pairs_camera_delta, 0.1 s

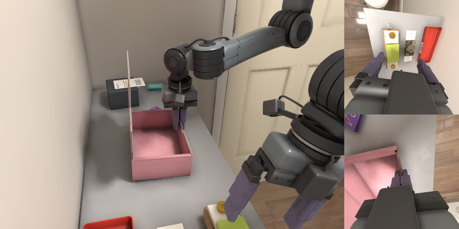R 20 30 792, -1 85 52, 99 -8 14, 9. L 133 145 377, -33 85 42, -94 -25 -23, 94. Camera 497, 0 -85 -52

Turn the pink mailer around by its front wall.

R: position x=+2 y=+3 z=+1 rotation rx=+0.0 ry=+0.4 rz=-0.3 grip=+25 | L: position x=+1 y=+0 z=+0
